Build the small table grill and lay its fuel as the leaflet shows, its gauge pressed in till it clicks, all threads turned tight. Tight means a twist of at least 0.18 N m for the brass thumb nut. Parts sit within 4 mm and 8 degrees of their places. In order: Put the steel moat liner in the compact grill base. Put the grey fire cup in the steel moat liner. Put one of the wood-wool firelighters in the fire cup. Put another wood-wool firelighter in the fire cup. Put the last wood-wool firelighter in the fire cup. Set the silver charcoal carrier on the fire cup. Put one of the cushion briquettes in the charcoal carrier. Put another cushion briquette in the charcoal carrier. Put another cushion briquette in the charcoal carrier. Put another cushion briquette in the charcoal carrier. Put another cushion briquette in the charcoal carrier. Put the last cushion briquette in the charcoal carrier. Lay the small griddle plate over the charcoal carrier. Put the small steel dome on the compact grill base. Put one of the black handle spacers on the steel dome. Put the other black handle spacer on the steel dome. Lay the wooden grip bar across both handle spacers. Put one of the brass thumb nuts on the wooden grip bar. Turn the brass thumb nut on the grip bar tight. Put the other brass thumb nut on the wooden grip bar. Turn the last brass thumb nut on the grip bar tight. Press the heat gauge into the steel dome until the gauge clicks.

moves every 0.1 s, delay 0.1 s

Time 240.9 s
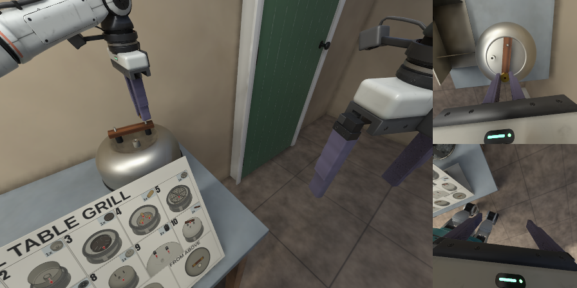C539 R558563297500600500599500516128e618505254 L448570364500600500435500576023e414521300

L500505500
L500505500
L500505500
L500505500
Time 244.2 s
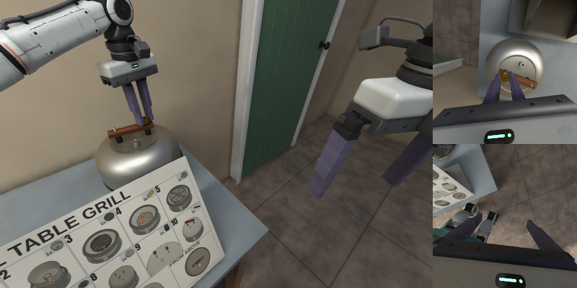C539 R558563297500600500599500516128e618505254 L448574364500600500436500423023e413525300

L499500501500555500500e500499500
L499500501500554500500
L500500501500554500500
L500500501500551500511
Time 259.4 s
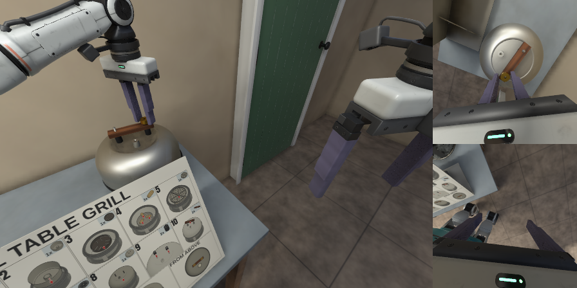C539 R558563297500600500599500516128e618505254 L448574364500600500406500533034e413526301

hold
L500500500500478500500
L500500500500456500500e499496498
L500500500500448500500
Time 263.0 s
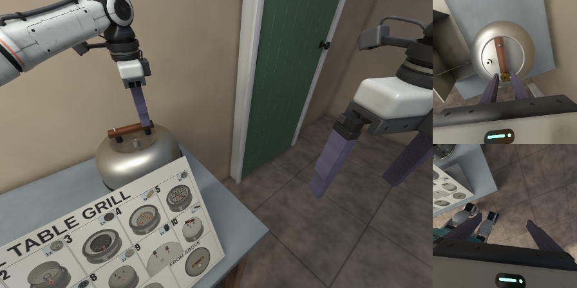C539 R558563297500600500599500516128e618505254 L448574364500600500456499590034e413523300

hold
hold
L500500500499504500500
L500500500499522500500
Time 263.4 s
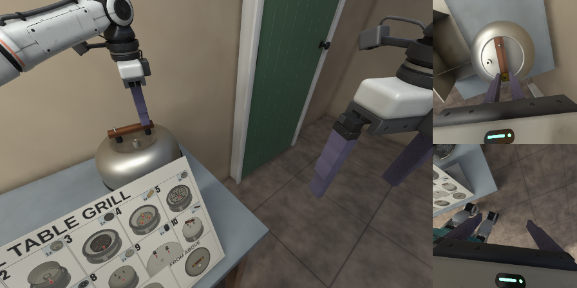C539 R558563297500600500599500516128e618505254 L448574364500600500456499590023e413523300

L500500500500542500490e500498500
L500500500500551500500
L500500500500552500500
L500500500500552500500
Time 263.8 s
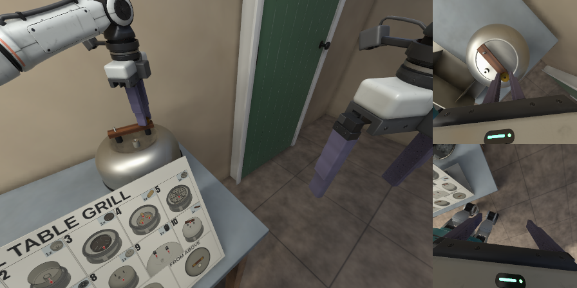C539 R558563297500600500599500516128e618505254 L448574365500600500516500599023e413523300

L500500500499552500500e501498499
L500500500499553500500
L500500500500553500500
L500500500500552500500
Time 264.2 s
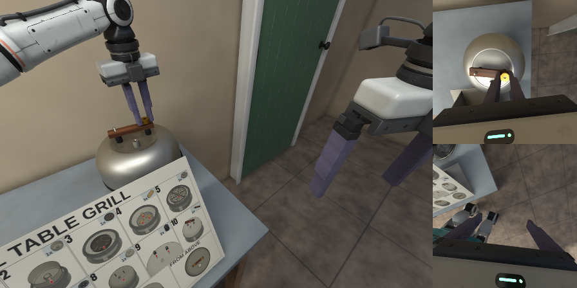C539 R558563297500600500599500516128e618505254 L448574365500600500581500559023e413523300

L500500500500552500500
L500500500500553500500
L500500500500553500500e501499501
L500500500500552500500
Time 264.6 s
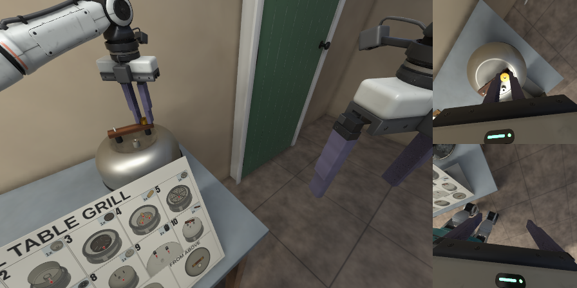C539 R558563297500600500599500516128e618505254 L448574365500600500599500484023e413525300

L500500500500552500500
L500500500500552500500
L500500500500553500500e500497499
L500500500500553500500
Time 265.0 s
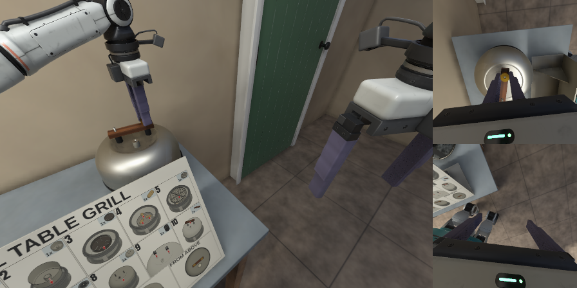C539 R558563297500600500599500516128e619505254 L448574364500600500559500419023e413525300

L500500500500552500500
L500499500500552500500
L500499500500553500500
L500499500500553500500e500499499
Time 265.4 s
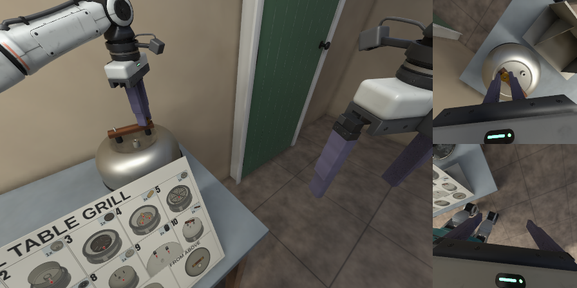C539 R558563297500600500599500516128e619505254 L448574364500600500484500401023e413525300

L500499500500552500500
L500499500500552500500
L500499500500553500500
L500499500500553500500e499497498
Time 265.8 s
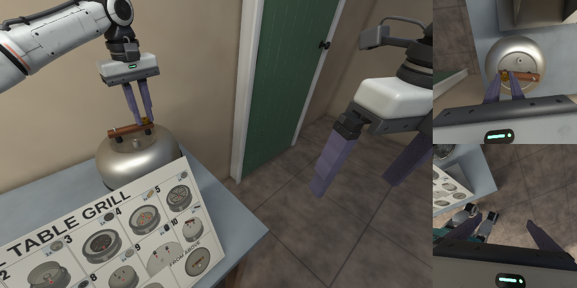C539 R558563297500600500599500516128e618505254 L448574364500600500419500441023e413525300

L500499500500552500500
L500499500500552500500
L500499500500549500511
L500499500500531500500
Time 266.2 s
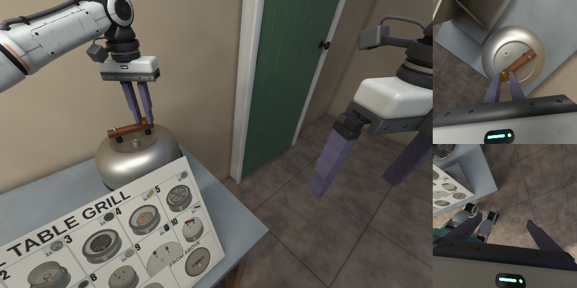C539 R558563297500600500599500516128e619505254 L448574364500600500401500515023e413525300

L500499500500511500500
hold
hold
hold
L500501499500478500500
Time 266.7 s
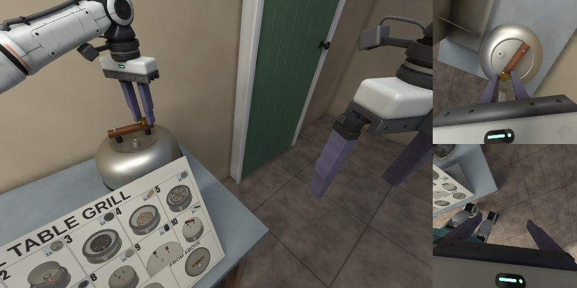C539 R558563297500600500599500516128e618505254 L448574365500600500406500533034e413525300

L500500499500457500500e498497498
L500500500500448500500
L500500501500447500500
L500500500500448500500
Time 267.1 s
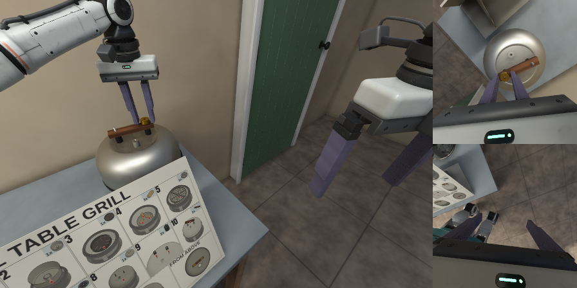C539 R558563297500600500599500516128e618505254 L448574364500600500404500473034e413525300

L500500500500448500500
L500500500500448500500e499498499
L500500500500448500500
L500500500500447500500
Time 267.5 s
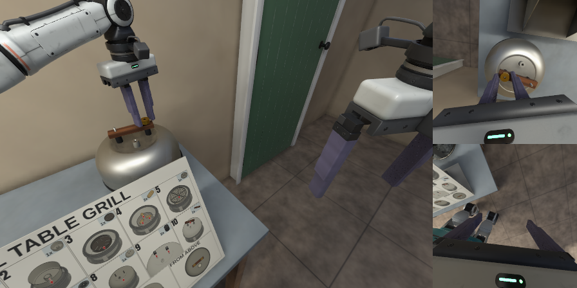C539 R558563297500600500599500516128e618505254 L448574364500600500451500413034e413525300

L500500500500447500500
L500500500500448500500e500497499
L500500500500448500500
L500500500500448500500
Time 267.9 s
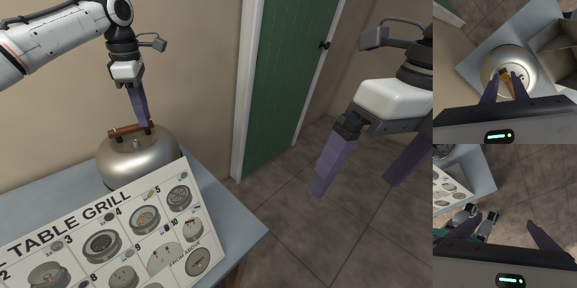C539 R558563297500600500599500516128e619504254 L448574364500600500527500404034e413524300

L500500500500448500500
L500500499500447500500e500499501
L500500499500447500500
L500500500500448500500e500497499
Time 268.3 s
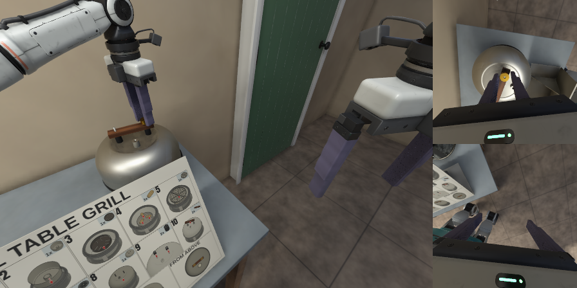C539 R558563297500600500599500516128e618505254 L448574364500600500587500451034e413525300

L500500500500448500500
L500499500500448500500
L500500500500448499500
L500501500500447499500e499497499
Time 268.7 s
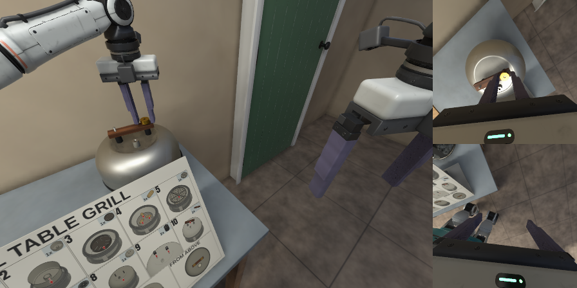C539 R558563297500600500599500516128e618505254 L448574364500600500596500527034e413524300

L500500500500447500500
L500499500500448500500
L500500500500452500500
L499501500500469500500
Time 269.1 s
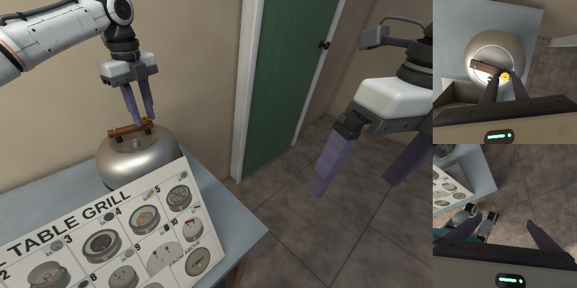C539 R558563297500600500599500516128e618505254 L448574364500600500550500587034e413523300

L500500500
hold
L500500500500500500482
hold
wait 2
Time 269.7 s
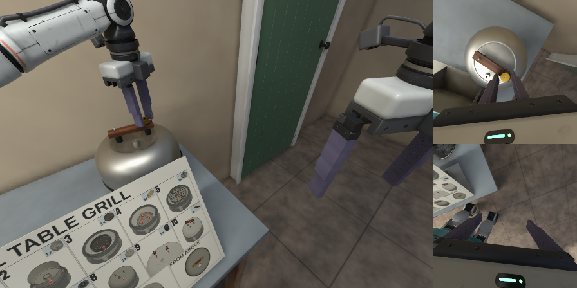C539 R558563297500600500599500516128e618505254 L448574364500600500533500595034e413523300

hold
hold
L500500500500502500500
L500502500500508500500
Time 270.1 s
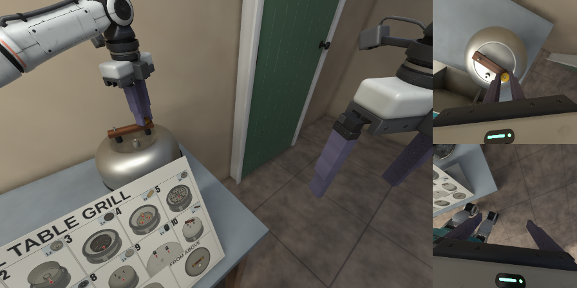C539 R558563297500600500599500516128e618505254 L448574364500600500533500594023e413523300

L500504500500517500490
L500504500500533500500e499500500
L500504500500548500500e499501501
L500504500500555500500e498502500
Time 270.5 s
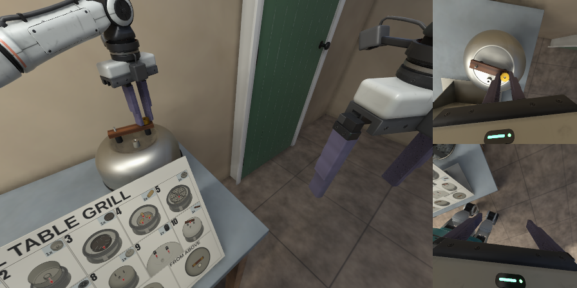C539 R558563297500600500599500516128e618505254 L448574365500600500565500576023e413524300

L500504500500556500500e499503501
L500504500499556500500e500503500
L500504500499556500500e500502500
L500504500500557500500e499501500
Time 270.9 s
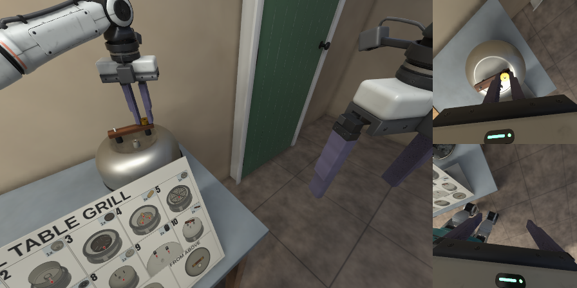C539 R558563297500600500599500516128e618505254 L448575365500600500600500504023e413524300

L500504500500557500500
L500504500500556500500
L500504500500552500500
L500504500500533501500
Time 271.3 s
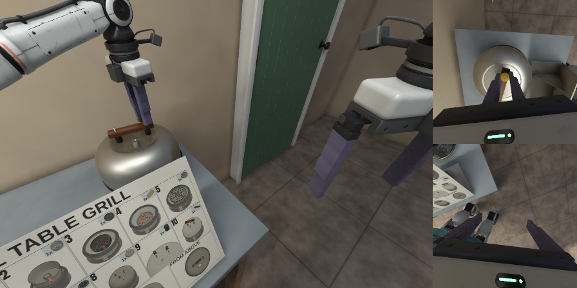C539 R558563297500600500599500516128e618505254 L448574365500600500570500429023e413525300

L500504500500513501500
hold
hold
L500504500500516500500
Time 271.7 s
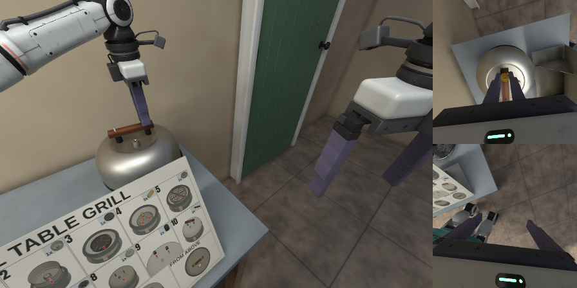C539 R558563297500600500599500516128e618505254 L448574365500600500555500416023e413525300

L500504500500533500500e499499500
L500504500500539500500e499499500
L500504500500540500500e499500500
L500504500500540500500
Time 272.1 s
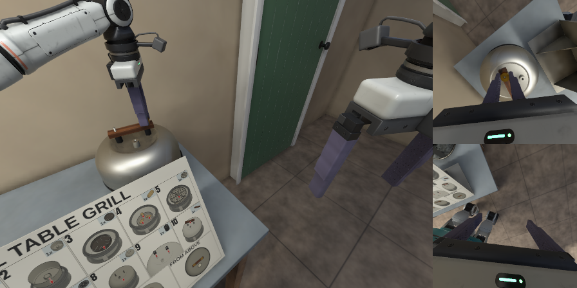C539 R558563297500600500599500516128e618505254 L448574365500600500513500401023e413525300

L500504500500540500500
L500504500500540500500
L500504500500541500500
L500504500500542500500
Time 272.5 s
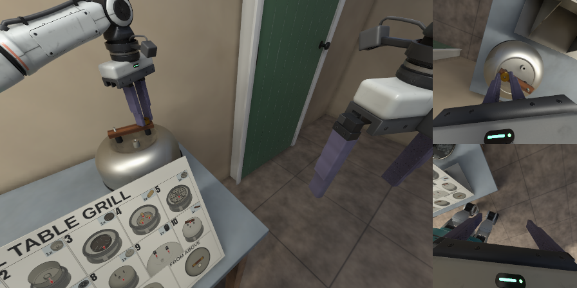C539 R558563297500600500599500516128e618505254 L448574365500600500456500410023e413525300

L500504500500539500500
L500504500500526500500e499499500
L500503500500511500490
L500503500500504500490
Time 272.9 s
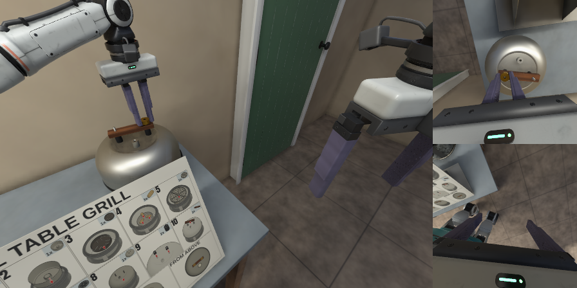C539 R558563297500600500599500516128e618505254 L448575365500600500423500436025e413525300

L500503500500502500490
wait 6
L500503500500501500510
hold
hold
hold
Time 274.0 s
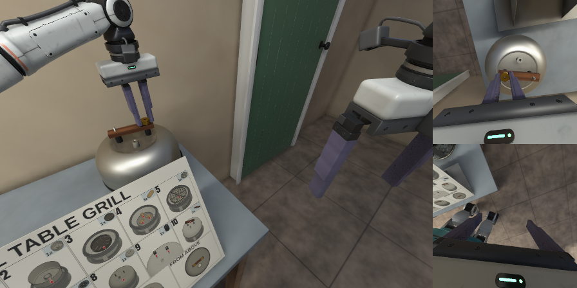C539 R558563297500600500599500516128e618505254 L448575364500600500422500437025e412525300

hold
hold
L500495500
L500485500
